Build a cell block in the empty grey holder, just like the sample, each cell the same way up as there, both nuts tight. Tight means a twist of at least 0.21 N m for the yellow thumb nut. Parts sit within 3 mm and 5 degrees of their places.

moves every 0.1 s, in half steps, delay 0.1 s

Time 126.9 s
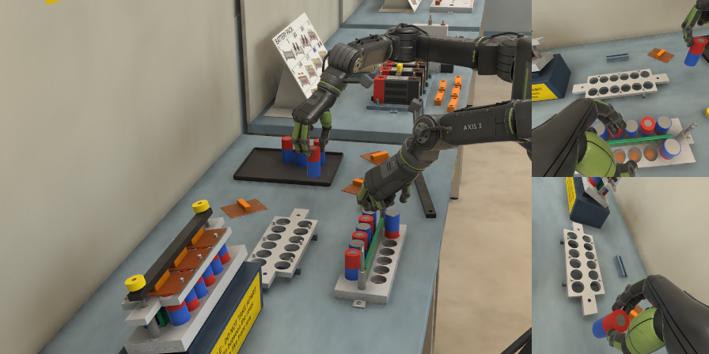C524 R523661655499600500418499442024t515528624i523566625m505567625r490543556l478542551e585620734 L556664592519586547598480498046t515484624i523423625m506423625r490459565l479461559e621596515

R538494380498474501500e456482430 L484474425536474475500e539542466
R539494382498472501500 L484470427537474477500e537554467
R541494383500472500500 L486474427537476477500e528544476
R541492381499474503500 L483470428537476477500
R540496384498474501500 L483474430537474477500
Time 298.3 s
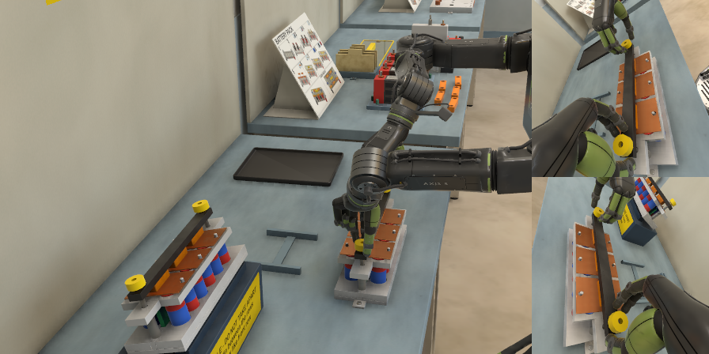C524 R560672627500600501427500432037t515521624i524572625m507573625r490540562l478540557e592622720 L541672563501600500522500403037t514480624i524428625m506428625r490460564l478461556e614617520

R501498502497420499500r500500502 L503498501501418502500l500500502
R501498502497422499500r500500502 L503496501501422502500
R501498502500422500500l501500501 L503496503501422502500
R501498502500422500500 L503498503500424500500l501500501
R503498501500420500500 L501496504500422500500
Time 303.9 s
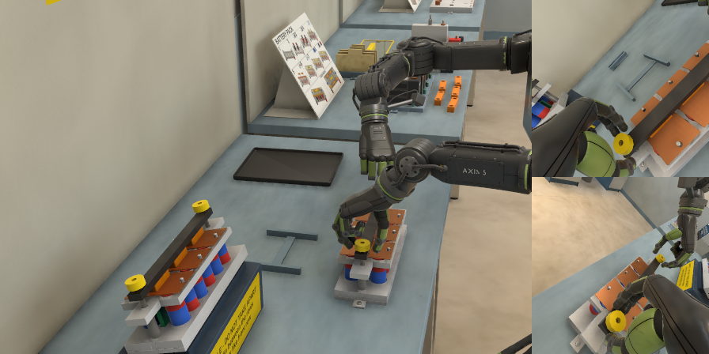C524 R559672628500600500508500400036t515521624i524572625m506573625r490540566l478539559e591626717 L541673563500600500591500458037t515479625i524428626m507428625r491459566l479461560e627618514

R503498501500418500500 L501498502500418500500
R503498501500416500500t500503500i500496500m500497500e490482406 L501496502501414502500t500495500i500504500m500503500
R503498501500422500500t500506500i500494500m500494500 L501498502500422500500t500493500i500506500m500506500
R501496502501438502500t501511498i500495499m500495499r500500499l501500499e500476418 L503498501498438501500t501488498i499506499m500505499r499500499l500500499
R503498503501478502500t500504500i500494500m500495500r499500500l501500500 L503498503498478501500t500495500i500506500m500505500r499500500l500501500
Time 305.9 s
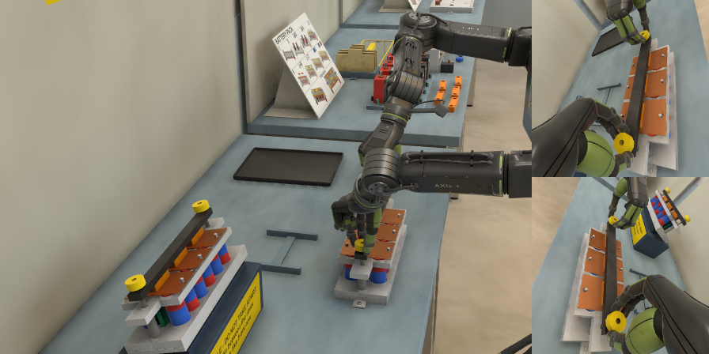C524 R559672628500600500435500424022t514527624i524564625m506564625r490540559l479540553e592610720 L540673563500600501533501406021t514470624i524435625m506435625r490458558l479460552e615618520

R503498501500608500500t505524492r500501499 L506498504500608500500t504476492i498512496r500499499
R503498501501600502500t503515496i499493498m500494498 L506496504500600500500t502485496i498507498m500507498
R503498501501580502500t501503500i500499500m501499500r500500501e491518429 L508496504499580498500t500497500i500501500m500501500r500500501l500501500
R503498501500546500500t500498500i500502500m501502500r500499501l500499501e495528453 L507496502497546499500t499501500i500498500m500497500r500501501l500501501
R504498501502500499500t501497500i500505500m500504500 L505496503497498499500t500502499i500496500m500495500
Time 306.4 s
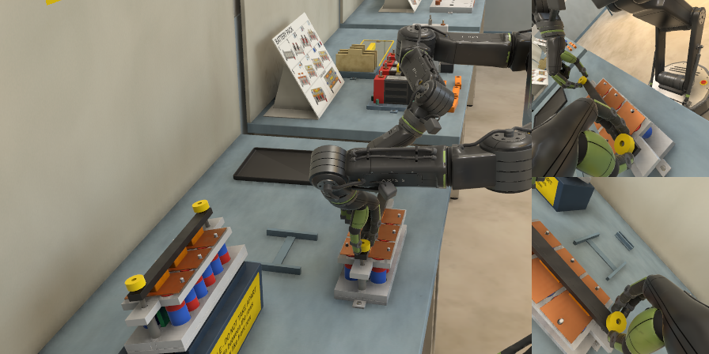C524 R559672628499600499400499509023t513526624i524563625m506564625r490541557l478541551e589615703 L540673563499600501442501418022t514473625i524435625m506435625r490457556l478459551e596620535

R505500503502456499500t502495500i500509500m500507500r500500501 L504498501497454499500t500506499i500492500m500492500r500501501l501500501
R503498503502420499500t502495500m500508500r500499503l501499503 L504500499498420501500i500494500m500495500r500501502l501502503e554502446
R503498503501402497500t501497500i500504500m500505500r500500505 L504498499498400501500t501504500r500501506l501501505
R503498503499398498500m500502500 L504496501500398500500t501501500l500500504
R501500504498402501500t501501500m500499500r500499503l500500505 L504498501500402500500i499500500l500500503
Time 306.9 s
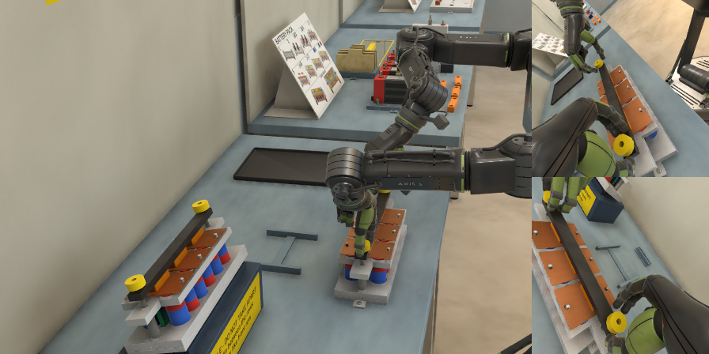C524 R560672627500600501406500465037t514521624i524572625m507573625r491540560l479539554e590617713 L540673563499600500484500401036t514479624i524428625m506428625r490459560l479461554e605620526

R501498504498412501500r500500502l500500504 L503498501500410500500r500500502l500500502
R501496502497420499500r500500502 L501498502501418502500t500499500r500500502
R501496502497424499500l500500502 L502498499501424502500l500500502
R501498502497424499500r499500502l500500501 L503498501501424502500r500500502
R501498502500424500500 L503496503500424500500
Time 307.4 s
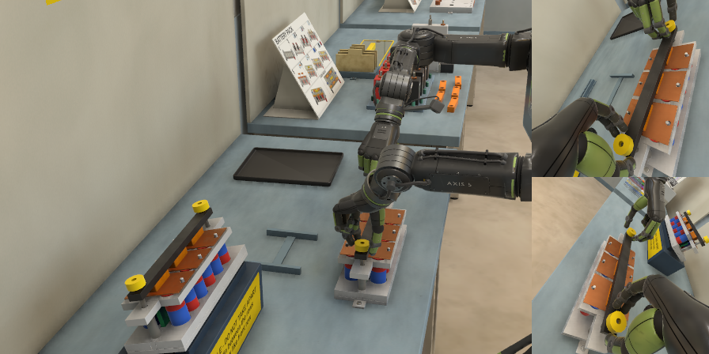C524 R560672628499600500461500408036t515521624i524572625m507572625r491540564l479539559e593620723 L541673563500600500560500420036t515479624i523428625m506428625r490459565l478461558e623620516

R503498501500422500500 L503496503500424500500l501500501
R503498501500422500500 L503498501500424500500
R503498501498424501500 L503498501500424500500
R503498501500420500500 L501496502500418500500
R503498501500414500500e489494409 L501496502500414500500e464486512
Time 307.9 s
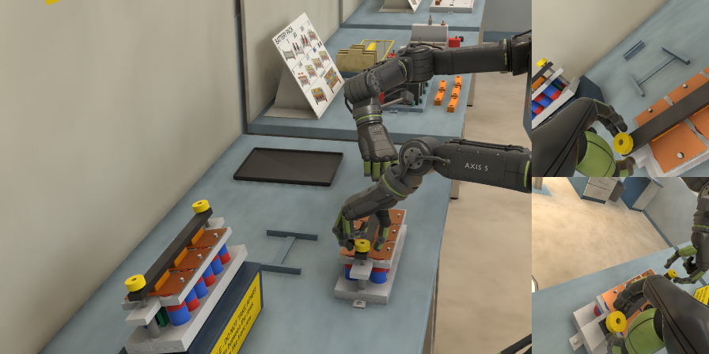C524 R559672628500600500530500405036t515521624i524572625m507572625r490540566l478539560e590629713 L541673563500600500598500478036t515479624i523428625m506428625r490459566l479461560e627620514

R503498501500416500500t500505500i500495500m500495500e494476405 L501496502501416502500t500491500i500505500m500504500
R501498504501430502500 L501494502498428501500
R503496503501458502500m500495500 L503498503497456499500t500496500m500504500
R503498501501504502500t500504500i500495500m500495500 L503498501500502500500i500505500m500504500
R503498501501544502500t500499500i500495500m500495500e500504551 L503498501500544500500t501502500i501500500m500504500
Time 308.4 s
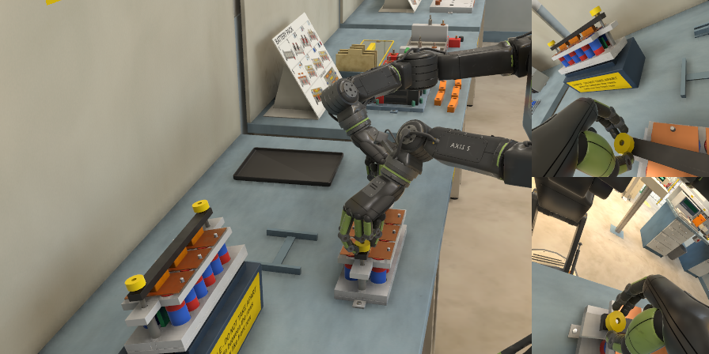C524 R560673628500600499581500442028t515525624i524568625m507567625r490540566l478539560e589626693 L541673563499600501591500542026t514472624i524432625m506432625r490459566l479461560e617618519

R503498503500574500500t500505499i499498499m500498499 L505498503500574500500i500499500m500504500
R503498503500588500500t502517495i498493498m499494497r500501498l501500498e508500594 L503498503500588500500t501492498i499505499m500503499
R501498504500586500500t504529490i498489496m499489495r500500497 L503498503500586500500t502480494i498512497m500508496r500500497l500500498
R503498503498580501500m499489495l501500497e509476566 L504498505500580500500t503470489i498518495m500514494l500500497
R503498501498578501500t504527491i499487496m500488495r500500497e509458554 L504496505503578501500t503471489
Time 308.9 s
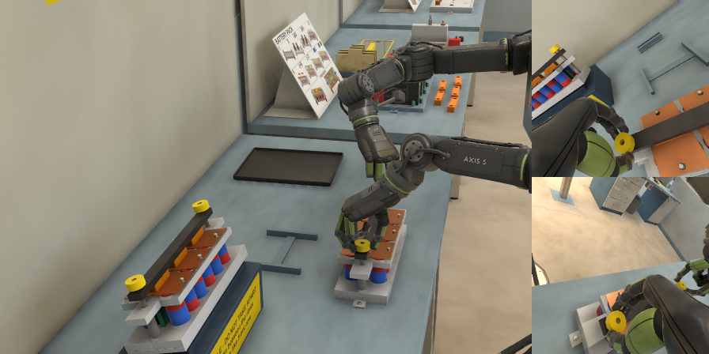C524 R559673628500600501532501405023t514528624i523565625m506565625r490540564l479539558e590626712 L540673563500600500598500481023t515472624i524433626m506434625r490459566l479461559e627618515

R504496501498574501500t503518495i499491498m500492497r500500497l501500497 L503496503503576501500r500500497l501500497
R504496501498572501500 L503496503501574502500t504473490i498515495
R504498501498572501500t503519494r500500497l500500498 L504496505500572500500t504475491i498514495m500512495r500500497l501499498
R504498501500570500500t504520494i498491497r500501497l500500498e503458497 L504496505500570500500t504480494i498511497m500510497r500500497l500500498e459492516
R504498501500568500500e497500492 L503496503500570500500l500500498
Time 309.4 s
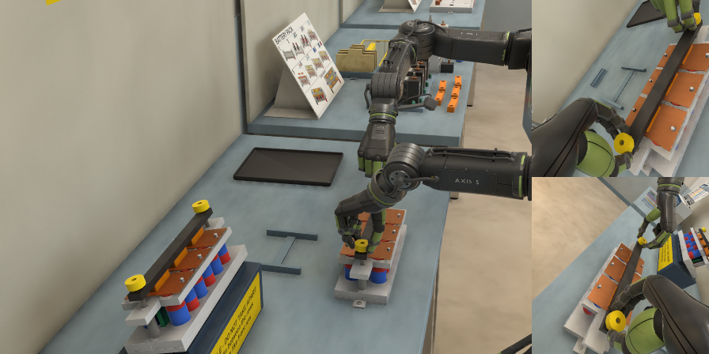C524 R559673628499600500465500406022t514527624i524565625m506564625r490540560l479539555e593613722 L540673563500600500564500423021t514471624i525435625m506435625r491460561l479460555e623619516

R504500501500572500500m499491497r500501498l500501498e492542488 L505496503500574500500t505481494i498509497m500509496r499499497l500500498
R504500501500588500500e487552468 L506498504500586500500t504482495m500508497l500499498e430504538
R504498501500602500500 L506498504500600500500t504484495i498508497m500507497
R504498499500608500500r500501499l500501499 L507496502500608500500i498508498r500499498l500499499
R502498499503604501500t503514496i499493498m500494497 L507496502499604498500t502488497i499506499m500504499r500499499
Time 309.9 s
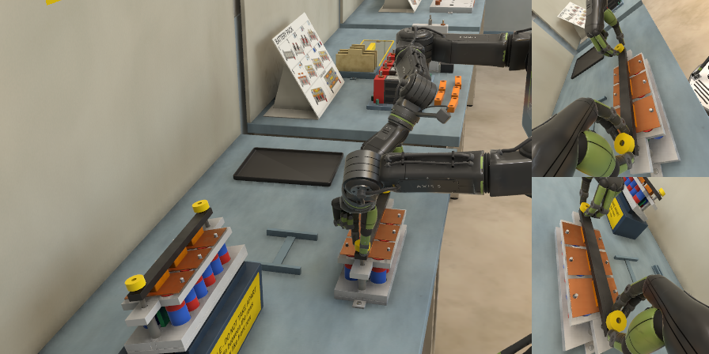C524 R560673628500600499410500456022t514528624i523565625m505564625r490541557l478540552e591618716 L540673563499600501493500400022t516472624i524435625m506435625r490459557l479460552e608619524

R503498501503584501500t501504499i500498499m500498499 L507496502497584499500t500496499i500502499m500501499r500500501e435498564
R503498501503560501500t501499500i500502500m500501500r500499501l500499501 L507496502497560499500t498501500i501499500m500498500r500501501l500501501
R503498501502532499500t502497500i500504500m500503500 L505496503497532499500t496503500i501496500m500496500
R503498501502512499500t503495500i500506500m500506500 Lt496506500i501494500m500495500
Rt502495500i500505500m500506499r500500502l500500502 Lt497505500i500495500m500494500r500500503l501501503
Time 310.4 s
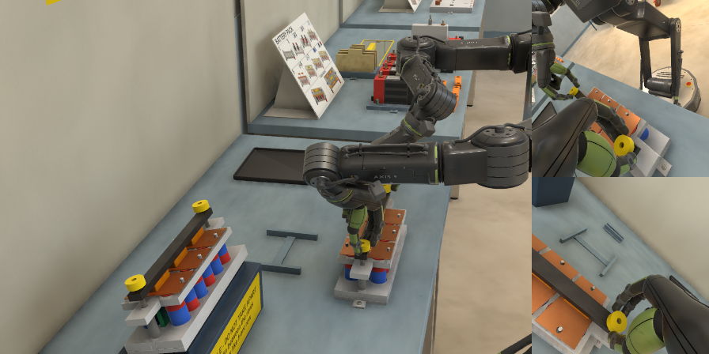C524 R560673628499600499402500519027t513525624i524567625m505567625r490541557l478540552e589619700 L541673563499600501433500425026t518475624i524434625m506434625r490459558l478460552e594619537

Rm501505500r500501505 L503498501t498504500r500501504l501501504
Rt500499500m501502500l501499505 Lt499501500i499498500l500500503
Ri500501501r500500503 Ll500500502
Rr500500502l501499504 L503498501t500499500m501500501r500500502l500500502
Rr500500502 Ll501501503
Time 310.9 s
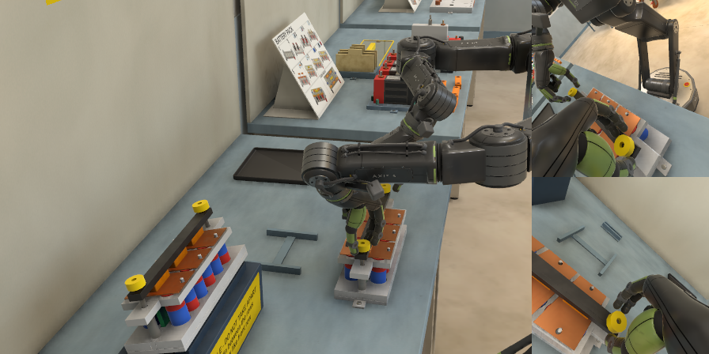C524 R560673628500600500402500521036t515521624i524572625m506573625r490541562l478539557e589620700 L540673563500600500433500426036t515479624i524428625m506428625r490460562l478461556e593619537

Rl500500502 Lr500500502l500500502
Rr500500502 Lr500500502l500500502
Lr500500502
Lr500500502
R503498501500486500500r500499501 L503498501500486500500
R503496501500464500500 L503498501500464500500
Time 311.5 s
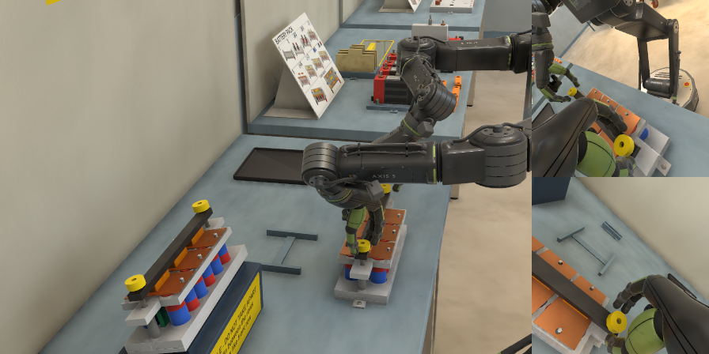C524 R560673628500600500402500520037t515521624i524572626m506573625r490541565l478539560e589620700 L540673563500600500434500425036t515479624i524428625m507428626r490460565l478461559e593619537

R501496504498436501500e506492557 L503498501500436500500e543500456
R501498504498410501500 L503496501498408501500
R503498503500396500500 L504496501500394500500
R505496503500392500500e516486568 L504496501501394502500e587498438
R503496501498400501500e514462548 L503496501501402502500
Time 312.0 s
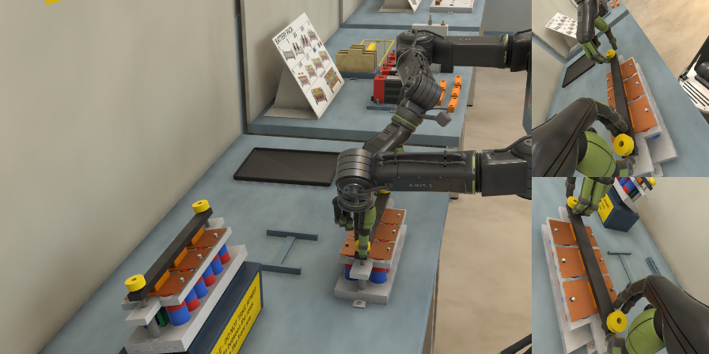C524 R560673628500600501414500449037t515521624i524572626m507573625r490540566l478539560e590619715 L540673563500600500502500400036t515479624i524428625m507428626r490460566l478461559e607620525

R499496503498416501500e509462522 L501496502503416501500
R499498503497426499500 L501498502503424501500e551504477
R501498502497428499500 L504500501500428500500
R501494502498428501500 L503494501500428500500
R501500502500428500500 L503500503500428500500
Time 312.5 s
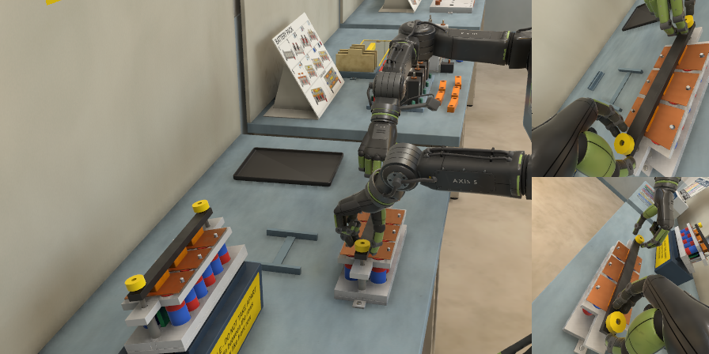C524 R560672628499600500466500406037t515521624i524572626m507573625r490540566l478539560e592615722 L540673563500600500565500424036t515479624i524428625m507428626r490460566l478461559e623619516

R503498501500426500500 L503498503500426500500
R503498501500424500500 L503496503500424500500
R503498501498422501500 L503496501500424500500
R503498501500420500500 L501496502498420501500
R503498501500414500500e490498404 L501498502498414501500e459490516
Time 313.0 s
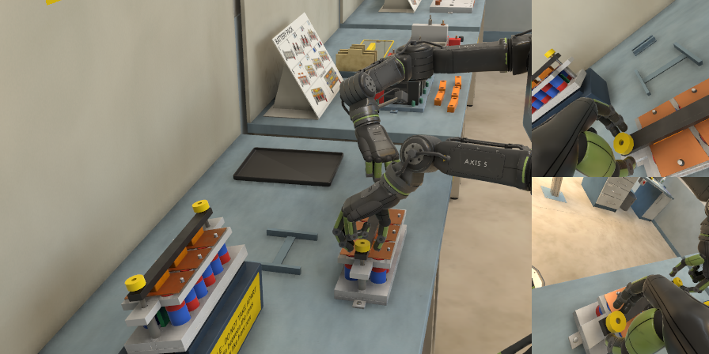C524 R559673628500600499541500409037t515521624i524572626m507573625r490540566l478539560e590626712 L541673563500600501599500490036t515479624i524428625m507428626r490460566l478461559e627619515

R503498501500412500500t500506501i500494500m500494501 L501496502501412502500t500495500i500506501m500506500
R503498501501424502500t500510501m500490501 L501496502501424502500i500510501
R503498501501448502500t500504500i500494499m500495500 L503498501498448501500t500495500i500505500m500506500
R503498503501494502500m500498499 L503496501497492499500t500496500i500505500m500505500
R503498503503538501500t500507498i500496499m500498498r500500499l500500499 L503498503499536498500t500499500i500504499m499502499
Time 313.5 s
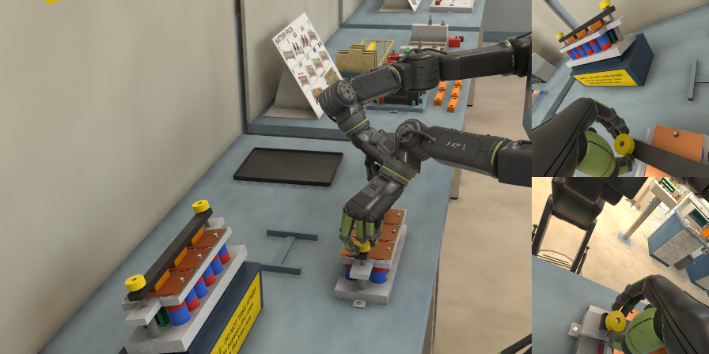C524 R559673627500600499586499450026t515525625i524566625m507566626r490540566l478539560e589625689 L540673563499600501587501549026t515474625i524434626m507433626r490460566l478461559e616617519

R501498504503570501500t501516496i499493499m499494498r500500497l501500497e500502584 L505498503499570498500t501490497i499508498m499505498r500499499l501500499
R503498503501588502500t503525492i498489497m499489496 L505498503500588500500t501483495i499511497m499508497r500500497l501500497
R503496503498590501500t505530489i498486495m499487495r500500497 L503496503500590500500t501481494i498513496m500509496
R503496501498582501500t507527490m500488495r500500497l501500497e510488575 L503496503501584502500t500481494i498515495r500500497
R502496499498578501500t508523493i498488497m500489496 L503496503503580501500t498483495r500500497l501500497
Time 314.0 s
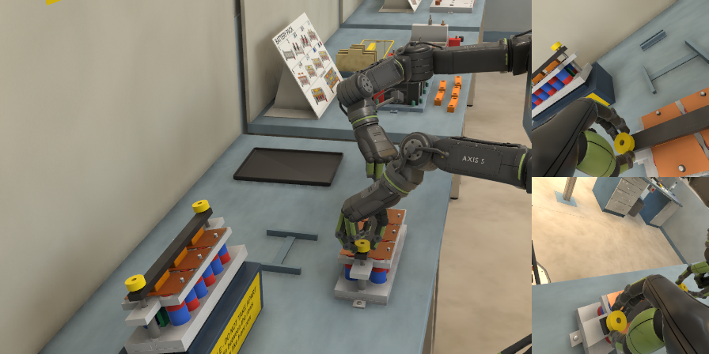C524 R559673628499600500542500409021t511528624i524564625m506565625r490540563l479539557e590626710 L540673563500600500600500492021t517471624i524434626m505436625r490460563l479461557e626619515

R503496501498576501500t509524492r500500497e509452546 L503496503503576501500e504502499
R503496501498574501500t509522493i497490497m499490496r500500497l500500498 L504496505503576501500t496483495r500500497
R501498502500574500500t509519494i498491497m499491497l500500498e504466511 L504496505500576500500i498514496m501506498r500500497l500500498e472492511
R501498502500572500500t510517495i498492497m500492497r499501497e506436500 L506496504500572500500
R503498501498570501500t509516496i498493498m500494498l500501498e504442492 L504496505502570499500t496484495i498513496r500499498l500499498
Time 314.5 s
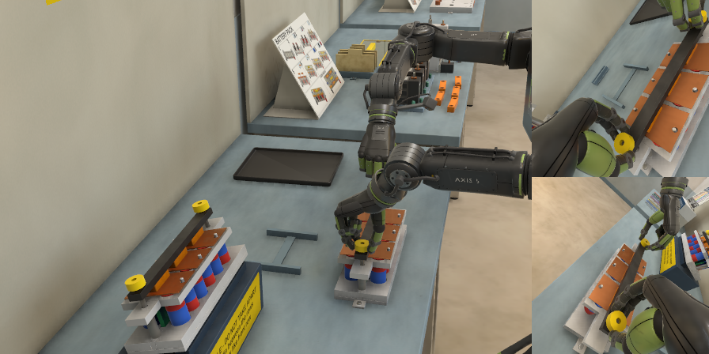C524 R559673628500600500468500405021t512528624i524564625m506564625r491540559l479539553e592616722 L540673563500600500566500425021t517471624i525435626m506436625r491460559l479461554e624619515

R503498501500570500500t509515496e497498492 L506496504502572499500t495485495i498512496m500506498
R504498501499580498500r500501499l500501499e490548482 L505496503500582500500t495486496m500506498r499499499l500499499
R501498502500594500500t509515496r500502499l500501499e486554465 L505496503500594500500t493487496i498511497m501505498r499499499l500499499e424500544
R504498501500602500500 L508496504500602500500
R504498499500606500500t509513497i498493498m500496498 L501496502500604500500t495488497i498508498r500499499
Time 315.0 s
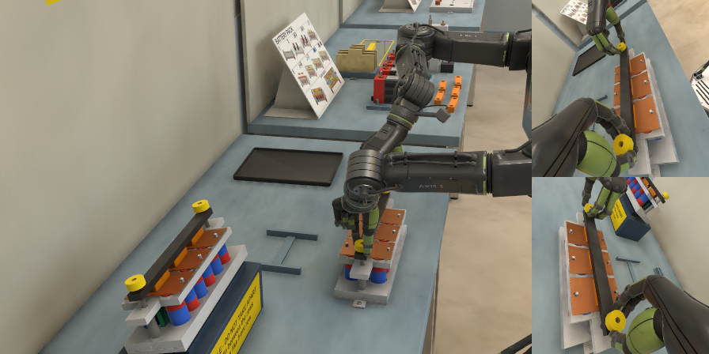C524 R559673628500600500412500452022t512528624i524565625m506564625r490542556l478541551e591616718 L541673563499600500498500400021t520472624i524437625m506435625r490459557l479459552e611619522

R502498499501592502500t502505499i499497499m500497499r500499500 L501498502499590498500t497495499i499503499m500503499
R502498499501568502500t499500500i500501500m500499500l500499501 L499498503500568500500t501501500i500498500m499501500r500501501l500501500
R503498501502526499500t499498500i500503500m500501500 L499496503500526500500t498504500i501496500m499498500r500501501e478496524
R503498503501484497500t499496499i500506500m500503499 L501496502498484501500t498506500i501495500m499496500
R503500503500450500500t502494500i500507500m500506499r500499502l500500502 L501496504498448501500t495507500i500491500m500493500r500500503l501501502
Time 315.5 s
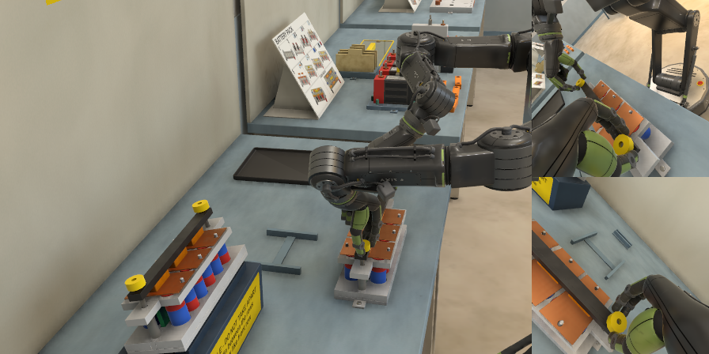C524 R559673627499600500400499506025t511526624i524566625m506566626r490541556l478540552e589617704 L540673563499600501444501417024t522473624i524435625m506434625r490460557l478460552e596619534

R503500503500426500500t503495500i500505500m500506500r500499506l501499503e509496558 L503498503499426498500t496504500i500494500r500500504l501501505
R505496503500416500500t503498500r500500505 L504496501500416500500t496502500i499496500m501497500r500501504l500500504
R505496503500416500500t502500500r500500504l501499505e509502535 L504496501500414500500r500500505l500500503e568492450
R503496501498428501500r500500502 L503494501500428500500r500500504l500500502
R499498503498446501500r500500502 L501498502500446500500t499500500
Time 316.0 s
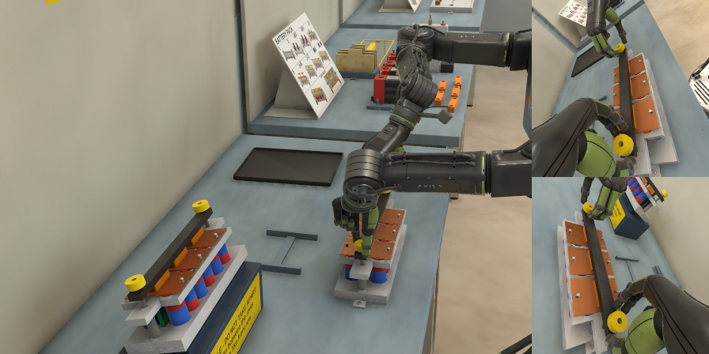C524 R560673627499600501420500440037t515521624i524572625m506573625r490540562l479539556e591617717 L540673563500600500512500401037t516479624i524427625m506427625r490460563l478461556e610619523

R499500504497468499500r500500502l500500502 L501500502501468502500r500500502l500500502
R501496502r500500502 L503496501
Rr500500502 Ll500500502
L503496501500500500500
hold
hold
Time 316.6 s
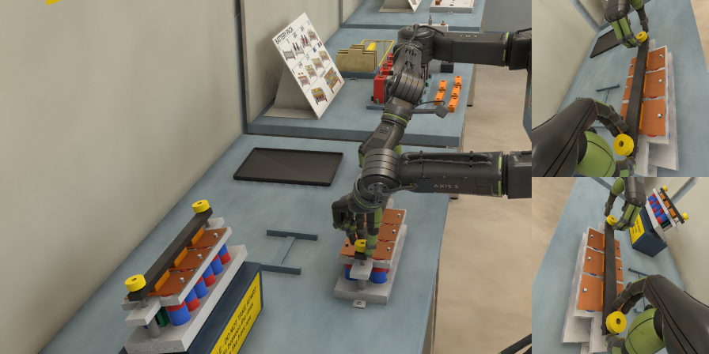C524 R559673628500600500433499426037t515521624i524572625m506573625r490540565l479539559e592618721 L540673563500600501531501405037t515479624i524427625m506427625r490460566l478461559e616619519

R503498503
R505500503501500502500t500503500i500497500m500497500 L501496502t500497500i500504500m500504500
Rt500504500i500495500m500495500 Lt500496500i500505500m500505500
Lt500496500i500505500m500505500
Rt500503500i500495500m500495500 Lt500496500i500505500m500505500
Rt500503500i500495500m500495500 Lt500497500i500505500m500505500
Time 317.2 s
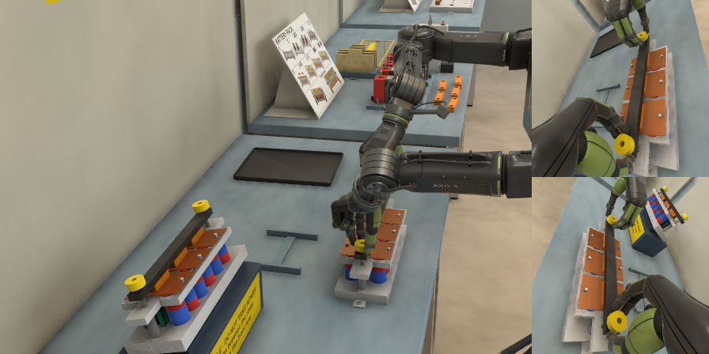C524 R560673628499600500433499426029t515524624i524568625m506568625r490540566l479539559e592618722 L540673563500600501531501405029t515476624i524432625m506432625r490460566l478461559e616619519

Rt500503500i500495500m500495500 Lt500501500i500505500m500505500
Rt500501500i500499500m500499500 Lt500497499i500502499m500502499
Rt501514497i499493498m500494497r500500499l500501499 Lt501484496i499507498m500507497r500499498l501500498
R503498503t502525492i498488496m499488495r500500497l501500497 Lt502472491i498512496m499512495r500500497
Rt503531488i498484494m499485493l501501497 Lt503468488i498515495m499514493l501499497
R501498504500502500500r500500497 Lt503469488i498516494m499516493r500500497
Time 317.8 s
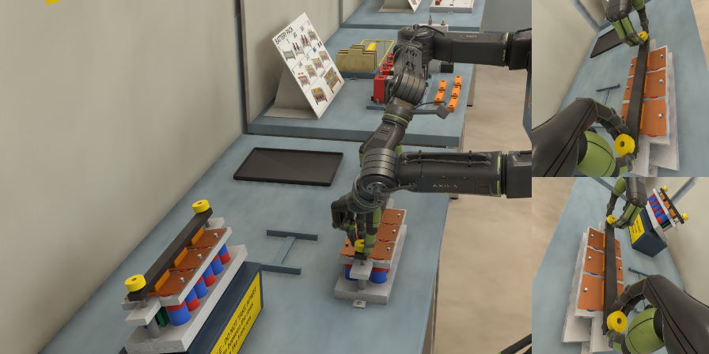C524 R560673628499600500433499426023t515527624i524565625m506565625r490540565l479539558e592618722 L540673563500600501531501405023t515473624i524435625m506435625r490460564l479461558e616619519

R499496504500516500500t502524492i498486496m500486495r500500497l501501498 L505496503498516501500i498517494r500500497l501500497
R499496504500534500500t501522493i497488497m500487496l500500498 L505496503498534501500r500500497l500500498
R499496504500544500500t502525491i497487496m500485494r500500497l500500498 L505496503500544500500r500500497l500500498
R500498506500546500500t504529489i497485495m499484493r500500497l500500498 L505496503500546500500r500500497l500500498
R500498506501536502500t506530488i497484494m499483492l500501498 L505496503499536498500
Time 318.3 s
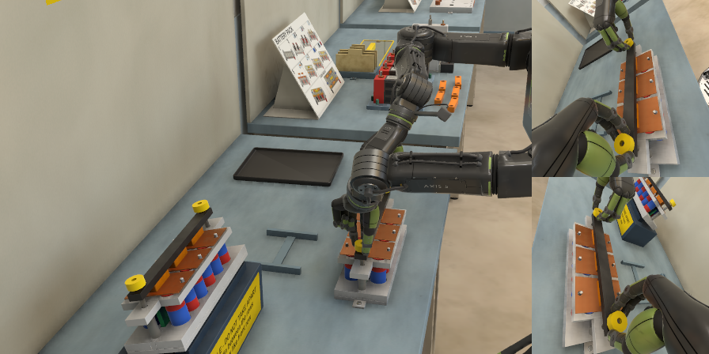C524 R560673628500600500420500441022t513528624i524564625m506565626r490540560l479540554e592618719 L540673563499600500511500401020t517472624i525436625m505436625r490460560l479460554e612619522

R500496506501522502500r500501498l500501498 L507496502499520498500t499471489m500514494r500499498l500499498
R500496506501516502500t509530489e498492486 L507496502500514500500e489494510
R500496506501518502500 L509496501500516500500t496471488
R500496506500520500500t511530489r499501499l500501499 L509496501497518499500r499499499l500499499
R500496506502520499500 L507496502497518499500t494471489m501513494
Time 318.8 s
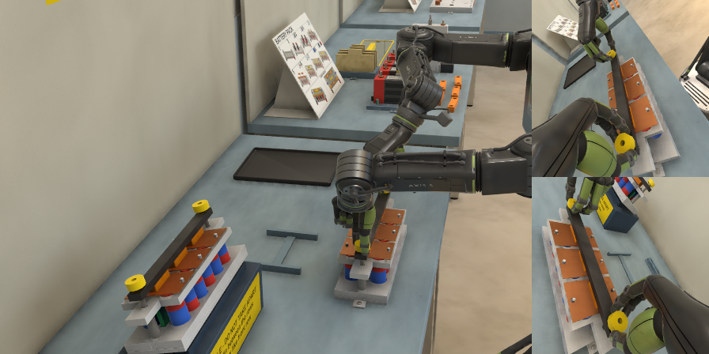C524 R560673627499600499409499459020t510529623i525562625m505565625r491541557l479541552e591617715 L540673563499600501490501401019t521471624i525436625m504438625r491459557l479459552e607619525

R501496508503516501500 L507496502500516500500
R501496508501514502500t513530488r500501499 L509496501500514500500t493471489r500499499
hold
Rt515530488r500502499 Lt492471488r500498499
hold
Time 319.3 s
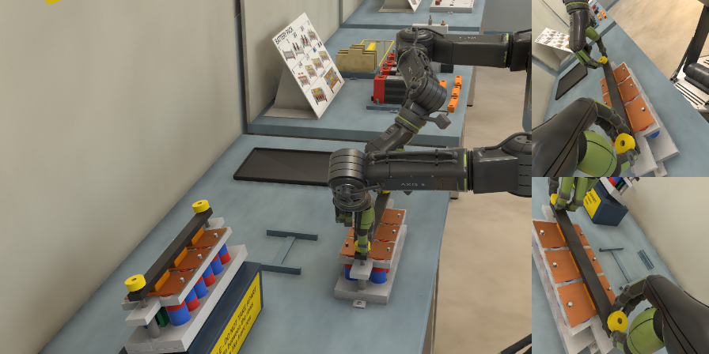C524 R560673627499600499405499470020t509529623i525562625m505565625r490542556l478542551e590617713 L540673563499600501479500402019t521471624i524436625m504438625r490458556l478459551e604619527

Lt490471488
Rt513526490i497487495m500485494 Lt492475491i497515495m501511495
Rt506511497i498494498m500494498 Lt496489497i499506498m501505498
Rt500499500i500501500m500501500 Lt500501500i500499500m500499500
Rt500497500i500503500m500503500 Lt500503500i501497500m500497500
Rt500495500i500504500m500504500 Lt500504500i500496500m500495500
Rt502491500i500508500m500509500r500499502l500498502 Lt497508500i500492500m501490500r500501502l500501502
Rt504493501i499508500m501505500r500497504l501497503 L503498501t495507500i499494500m501490500r500503504l501502505
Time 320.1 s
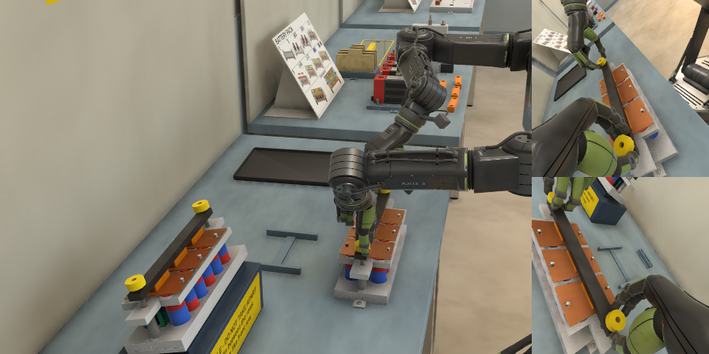C524 R560673628499600500404499471028t510525623i526568625m505569625r490543556l478542551e590617713 L541673563499600500478500402027t521475624i524432625m504434625r490457556l478459551e604619527

Rt504496501i498506500r500497507l500499504 Lt495504500m502494500r500503505l500501504
Ri498502500r500499504l500499503 Lt496501500r500501507
Rt502501500i499499500r500500502l500500502 Lm501501500r500500505l500500502
Rr500500502l501500502 Lr500500504
R503496501l501500502 Lr500500502
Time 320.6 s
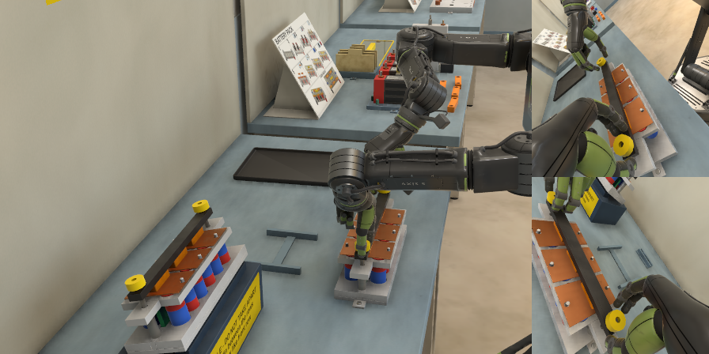C524 R560673628499600500404499471039t514520624i524574625m506573625r490541562l478539556e590617713 L540673563500600500478500402039t516480624i524427625m506426625r490459564l478460556e604619527

Rr500500502 L503494501l500500502
R503492501r500500502l500500502 L503488501r500500501
R503484501r500500502 L503480501
R506468506500496500500r500500502l500500502 L503464495500496500500l501500501
R511454513500492500500 L503448484500488500500
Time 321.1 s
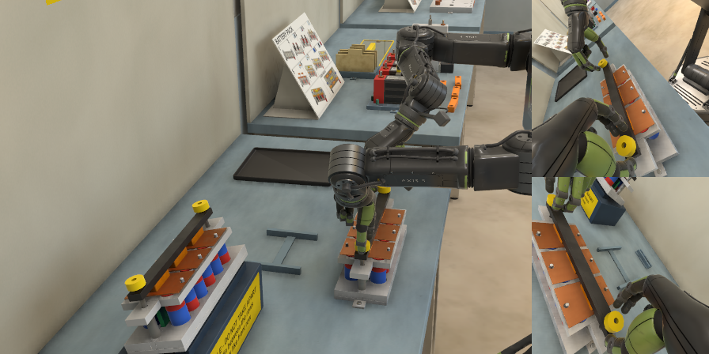C524 R560671628499600500404499471038t515520624i524573625m506573625r490540565l478539559e590616713 L540670563499600500478500402039t516480624i524427625m506427625r490460566l478460558e604618527

R521442525500486500500 L503440472500478500500
R528436535500478500500e516464549 L505438463500470500500l500501501
R532434540500474500500e521466558 L506438456500466500500
R532436540500474500500e524468553 L506442456498468501500
R525452532499478498500 L503456465498474501500
